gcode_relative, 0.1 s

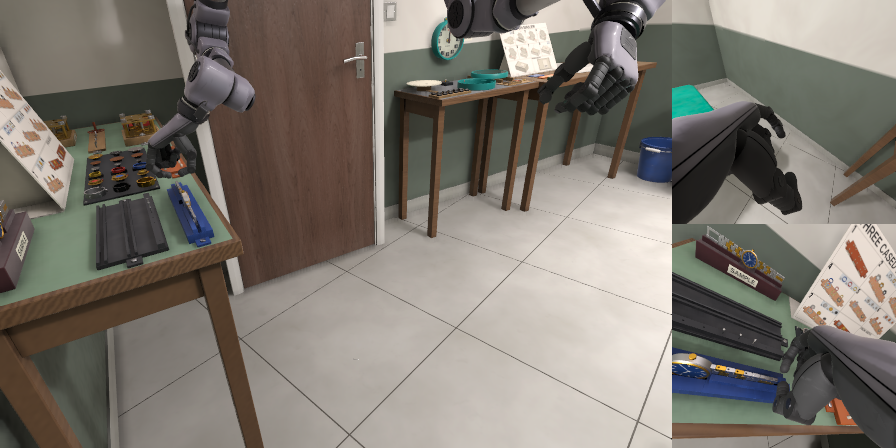R 178 -456 904, 1 -3 -100, -20 -98 3, 4, tips 15 33 108, 22 59 109, 5 44 74, -11 40 66, -27 38 59. L 607 107 1056, -28 -57 -77, -93 36 7, 32, tips 15 -14 109, 24 -79 111, 5 -43 74, -11 -40 66, -27 -38 59. Base. Camera 1064 -370 1197, -85 26 -47, 32 94 -6

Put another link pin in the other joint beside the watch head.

T1 G91 G1 X11.9 Y-13.7 Z0.2 A0.0 B0.0 C0.0 S3.6
T1 M100 (index) 0.0 -0.1 1.1
T2 G91 G1 X0.0 Y0.0 Z0.0 A0.0 B0.0 C0.0 S32.4
